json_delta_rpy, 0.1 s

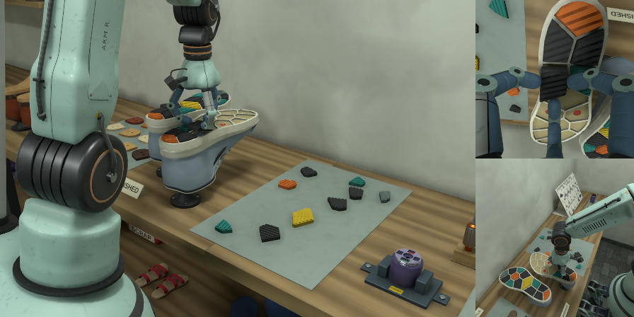R 325 149 180, 0 0 -100, 29 96 0, 35, tips 0 -27 133, 22 13 133, -21 11 132. Base. Camera -301 -620 542, 63 66 -41, 72 -70 0

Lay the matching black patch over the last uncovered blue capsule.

{"arm": {"position": {"x": 0.5, "y": 0.2, "z": -2.4}, "rotation": {"roll": 0.0, "pitch": 0.0, "yaw": 0.7}, "grip": 0.14}}
